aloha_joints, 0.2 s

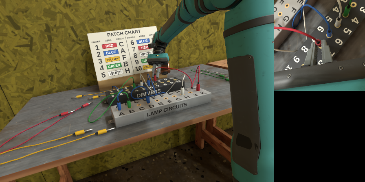R joints 20 10 100 22 104 34, 615 -114 88, -37 53 -76, 82 57 -1, 12. Camera 4 355 312, 81 -46 -36, -53 -84 -11
[0.349, 0.166, 1.740, 0.392, 1.822, 0.598, 0.11]

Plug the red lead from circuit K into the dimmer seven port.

[0.350, 0.169, 1.751, 0.390, 1.808, 0.592, 0.00]
